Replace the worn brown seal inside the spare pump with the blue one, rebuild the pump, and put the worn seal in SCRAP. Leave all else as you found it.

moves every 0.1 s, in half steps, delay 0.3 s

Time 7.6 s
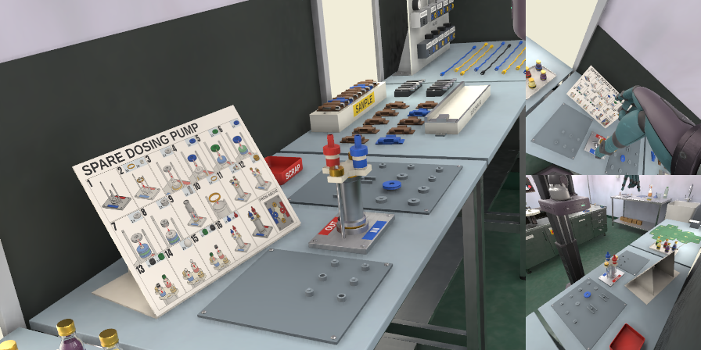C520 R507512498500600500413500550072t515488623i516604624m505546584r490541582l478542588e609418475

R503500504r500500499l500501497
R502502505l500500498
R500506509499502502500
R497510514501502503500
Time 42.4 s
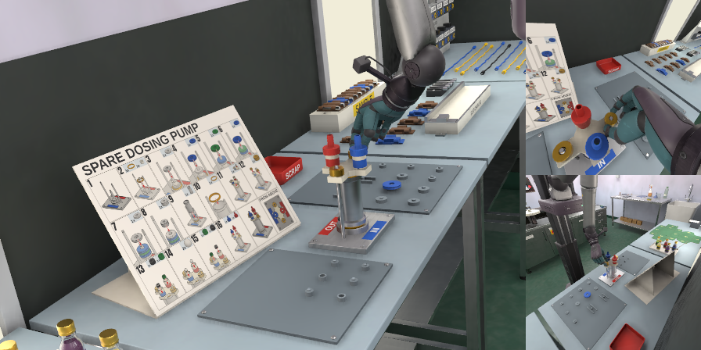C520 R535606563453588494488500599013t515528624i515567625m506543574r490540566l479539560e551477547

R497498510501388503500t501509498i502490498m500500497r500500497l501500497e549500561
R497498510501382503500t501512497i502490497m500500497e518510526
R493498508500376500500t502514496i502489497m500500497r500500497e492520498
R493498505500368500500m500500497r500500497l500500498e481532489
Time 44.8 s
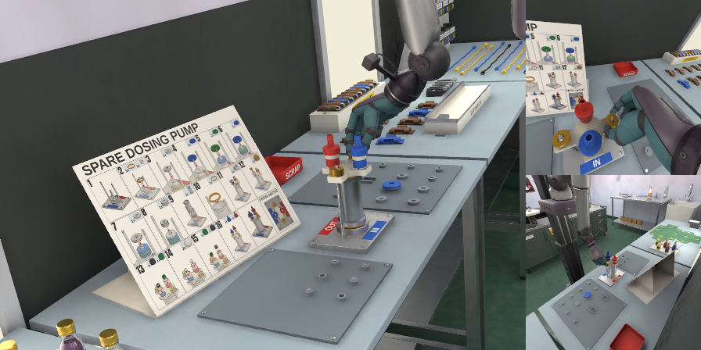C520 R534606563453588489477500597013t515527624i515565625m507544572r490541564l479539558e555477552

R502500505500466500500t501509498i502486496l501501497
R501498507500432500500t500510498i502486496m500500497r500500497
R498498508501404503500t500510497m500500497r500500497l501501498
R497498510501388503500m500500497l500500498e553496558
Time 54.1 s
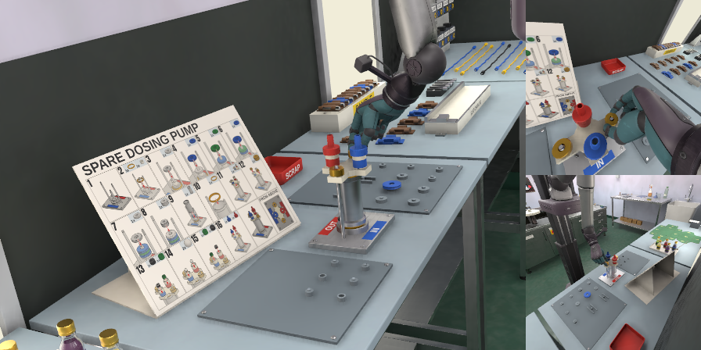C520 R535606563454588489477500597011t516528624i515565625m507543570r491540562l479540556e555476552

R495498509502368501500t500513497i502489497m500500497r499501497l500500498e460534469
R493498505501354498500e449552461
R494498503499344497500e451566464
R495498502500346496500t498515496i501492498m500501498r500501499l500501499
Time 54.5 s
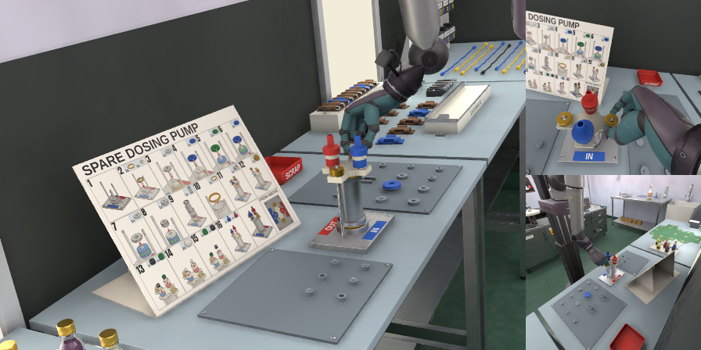C520 R534606564468588465426499567012t516526624i515563624m507543567r491540559l479540553e561476559

R499498502500378496500
R502498501501420498500t498511497i501494498
R505498503501472498500t499503499i500497499m500499501l500499500
R507498504500518500500t500498500i500500499r500499500
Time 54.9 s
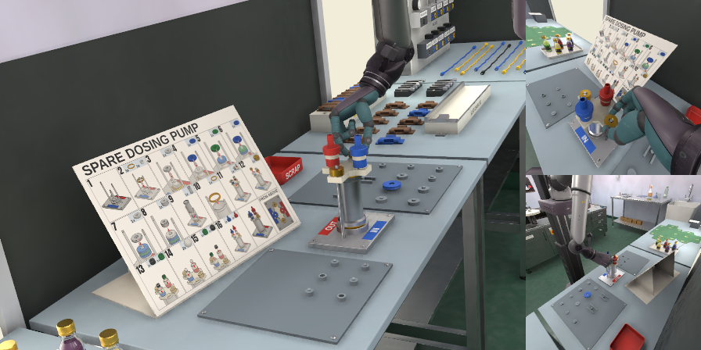C520 R534606563507588453401499484013t517525624i516562624m507544564r490541557l479541552e552488552

R511498504500570500500t500496501i500502500l500499501
R514498503500610500500t500496500
R516498500500632500500
R517498498500636500500t500499500
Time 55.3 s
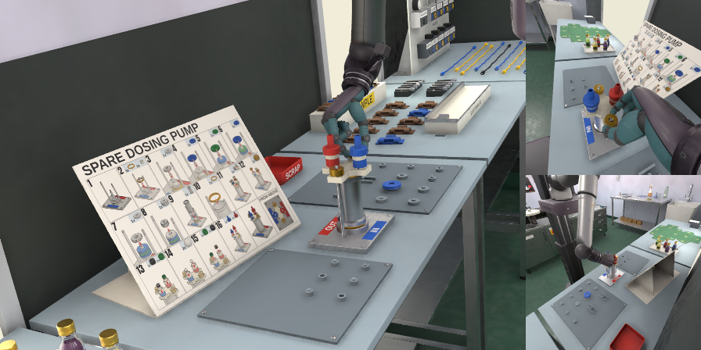C520 R534606563514588455405499470015t517524624i515564624m507543564r490541557l478540551e552487552

R516498495498632499500t499501500i500502500m500500504r500500503l501500502
R515500494499628497500i500503500m500500506r500499504l501500503e512470502
R513500493499624497500t498506500i500499501m499500509r500500508l501499507e492484482
R514500492499622497500e471492461
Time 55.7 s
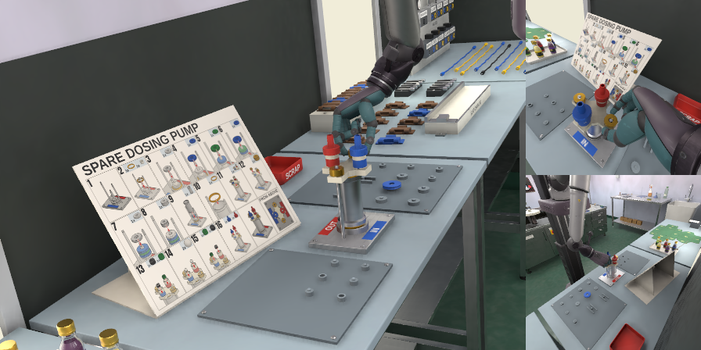C520 R534606564480588457408498539018t517521624i516565625m507543564r490540557l478540552e557479556

R512500491501618498500t499505500e452498437
R511500492501602498500t500503499i500498499
R508502493501570498500t501507498i501493498m500500498r500500499l500501499
R508500498501536498500t501512497i501488496m500500497r500500497l500500497
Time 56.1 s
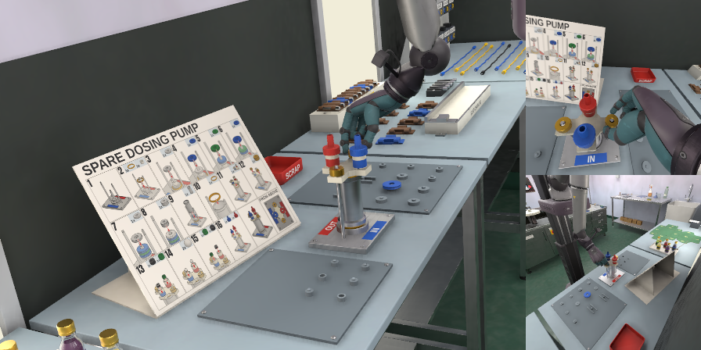C520 R534606563458588478454500589014t515526625i516566626m506543574r490540565l479539559e554476551

R506500501501506498500t501512497i501486496m500500497l501500497
R504498505500474500500t501512497i502485496m500500497r500500497l501501497
R502498508500438500500m500500497r500500497l501501498
R501498510502408501500i502486496m500500497l500500498
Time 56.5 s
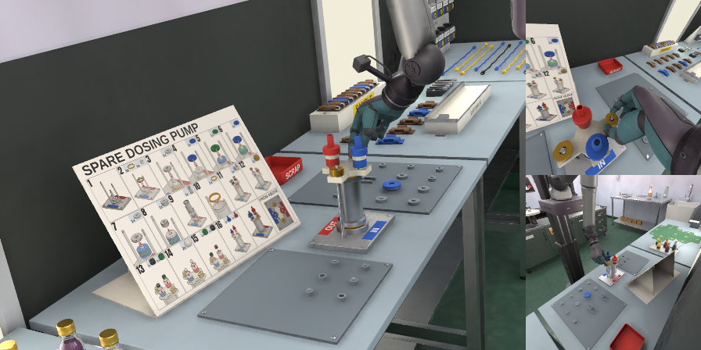C520 R535606563453588495489500599011t515528624i516566625m506543572r490540563l479539557e550476546

R499498511501390503500m500500497r500500497l500500498e548500563
R499498511501382503500e526508537
R497498510500376500500i501488496m500500497r500501497l500501498e493526501
R495498509500366500500e475538484
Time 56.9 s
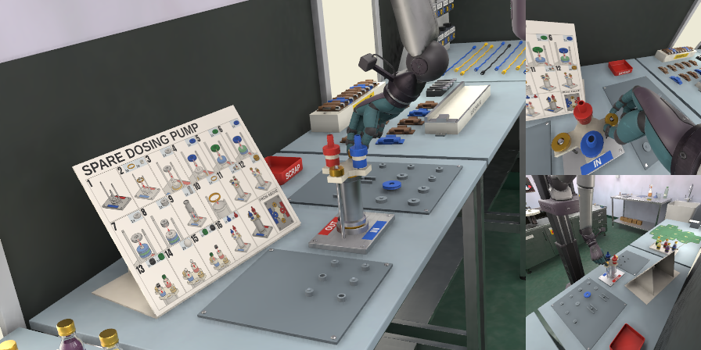C520 R534606563456588483464500593011t516528624i516564625m506543569r490540561l479540555e554476551

R494498506501356498500t499515496i501490497m500500497l500501498e471550482
R494498503501346498500m500501498r499501499e471560482
R496498503501348498500
R499498502499380497500
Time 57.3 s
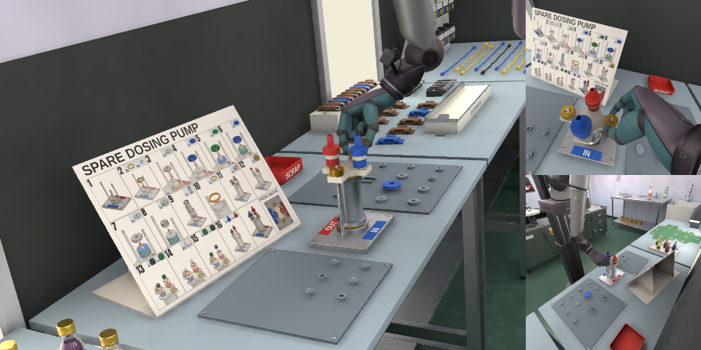C520 R534606564474588460415499552012t517526624i515562624m506543565r490541557l479541552e555479553

R501498503499420497500m500501499r500502499l500501500
R504498502501456498500
hold
hold
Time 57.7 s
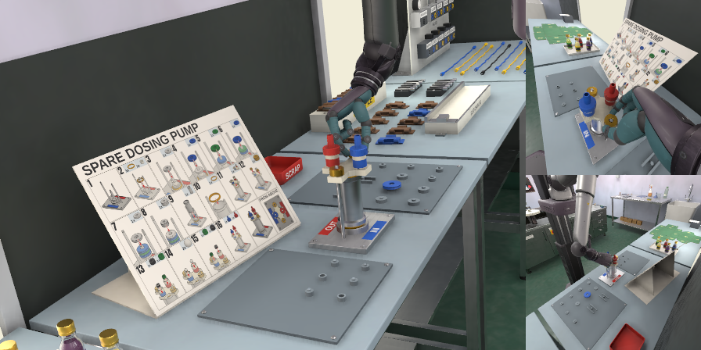C520 R534606563513588455404499471013t517526624i515563625m506544563r490542557l478541551e550490550

hold
Rt497514496i502488496
hold
R503496504
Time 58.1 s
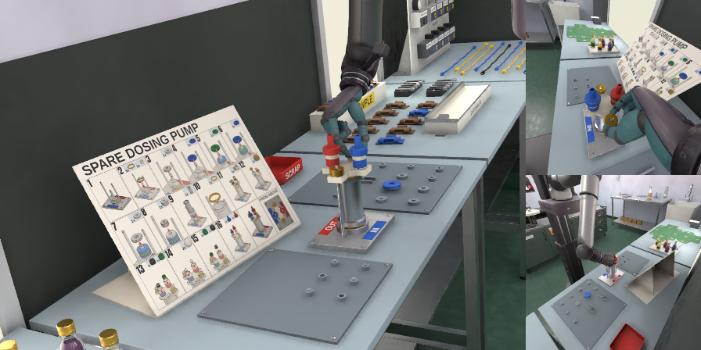C520 R534606563519588457409499459012t517527624i515564625m506545562r490543556l478542551e549491549

R503492504
R503490504
R503490504
hold
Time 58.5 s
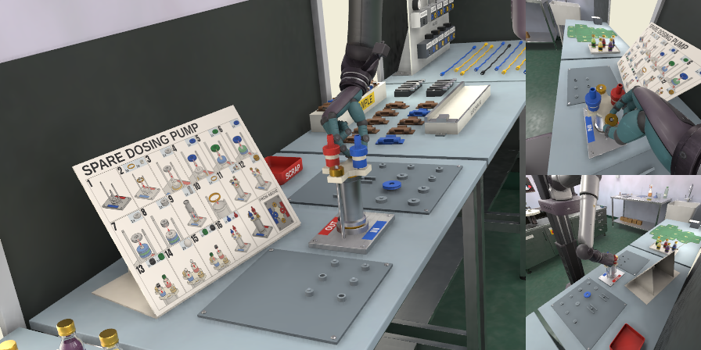C520 R534606563519588457409499458012t516527624i515564625m506545562r490543556l478542551e549491549

hold
R503496506500516500500t499510498i501491498
R505502507500538500500t500503499i501497499
R508502507500578500500t500499500i500501500
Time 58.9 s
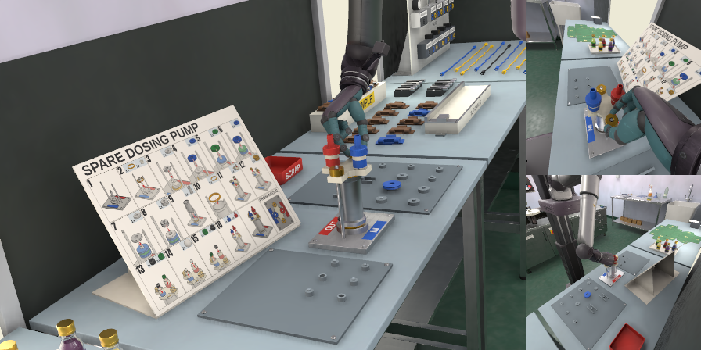C520 R534606563519588457409500459012t515527624i515564625m506545562r490543556l478542551e549490549

R511500504500614500500t501497500i500503500
R513500500500638500500t500497500e525440516
R517500498500646500500i500502500e539438528
R517500493500642500500e548446537
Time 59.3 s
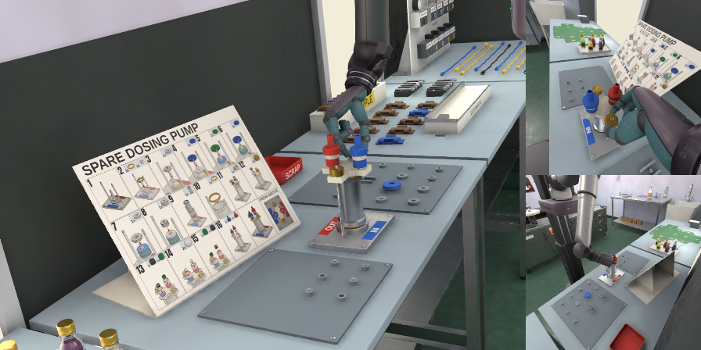C520 R534606564507588453401499483015t515525624i515566625m506545562r490543556l478542551e552486552

R517500493499632497500e532462524
R516500491497624496500t501502500i500501500m500498512r500497510l501497508e499484490
R514500492499618497500t501506499i500496499m500498511r500497509
R510500490499616497500t501511498i501491498m500500506r500499505l501499504
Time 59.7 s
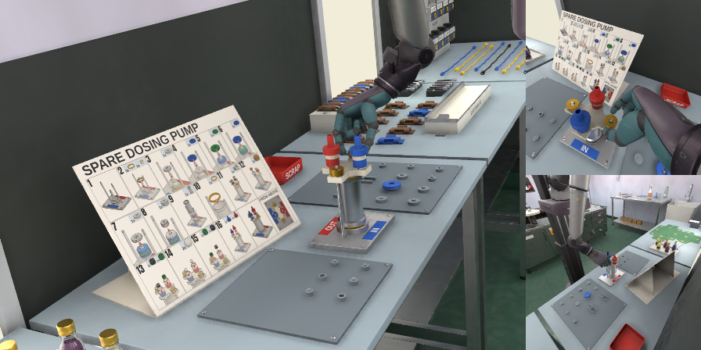C520 R534606564471588462419498558019t514522624i515568625m506545562r490543556l478542551e558477557

R509500491501596498500t500504500i500497500m500501503r500500503l500500502
R508500493501564498500t501500500i500502500
R508500498503528499500t501504499i500496499m500500501r500500501l500500501
R506500501500500500500t501510497i501490497m500500497r500500497l501500497
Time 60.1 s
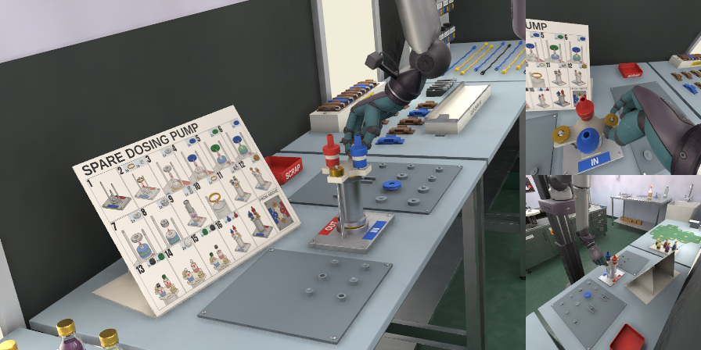C520 R534606563456588482464500593013t515526624i516565624m506543572r490541564l479539558e555476552

R503498506500466500500t501511497i502487497l501500497
R501498510500432500500t500509498i501489497m500500497r500500497
R499498511502404501500t500510498i501488497m500500497r500500497l500500498
R499496511501390503500i501489497m500500497l500500498e548498558
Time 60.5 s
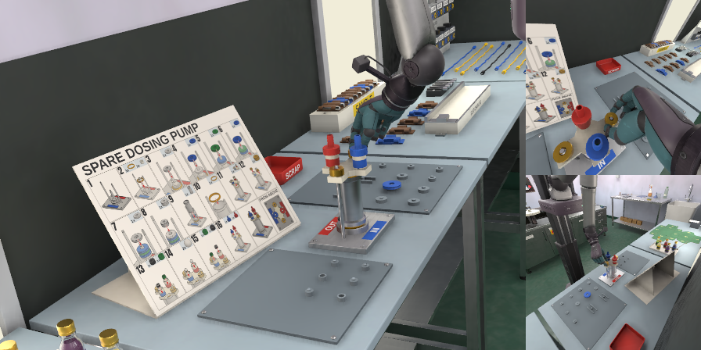C520 R535606563453588494487500599012t516529623i516567625m506544572r490540564l479539557e552476548

R499498511502384501500t500512497m500500497r500500497l500501498e520506527
R497498510502378501500i501492498m500500497r500501497l501501498e480526487
R495498509500364500500e460546469
R493498505499352497500t499513497m500500497r500501498l500501498e458556468
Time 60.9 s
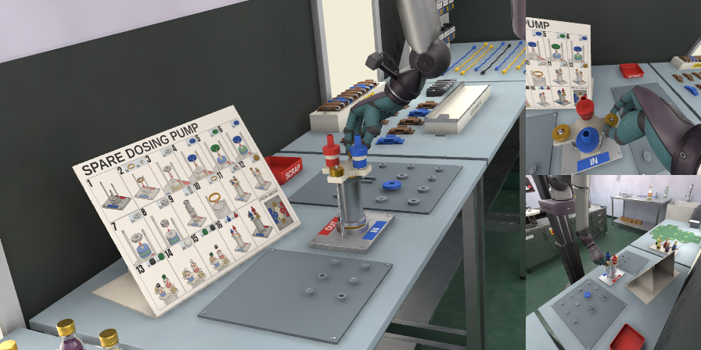C520 R534606564461588472441500581012t516527624i515564624m507544568r490540561l479539555e558476556

R494498503499342497500r500501498e464566474
R495498502499352497500m500501498
R499498502499386497500r499501499l500501499
R502498501501428498500t498514496r499501499
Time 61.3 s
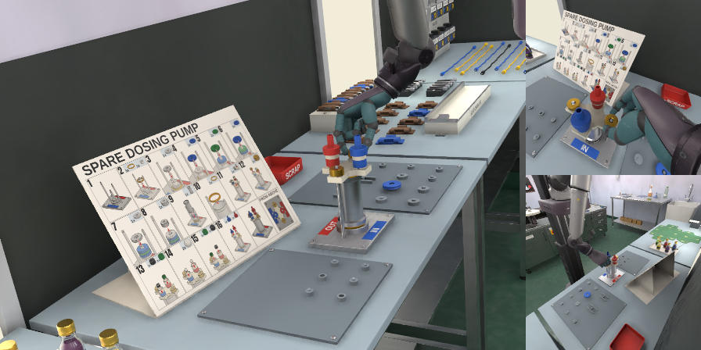C520 R534606564489588454402498520013t517526624i515563624m507544564r490541558l479541552e552484552

R504498502501462498500t498515496
Rt498514496i502492498r500501499
Rt498512497
hold
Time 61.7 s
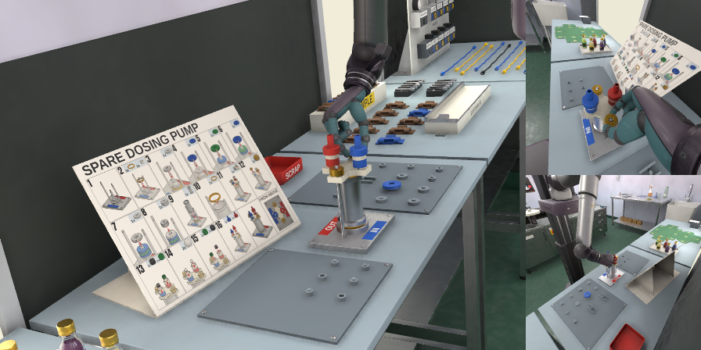C520 R534606563517588456407499462012t517527624i515564624m507545563r490542556l478542551e549491549

hold
R501494503
R501490503
R501488503
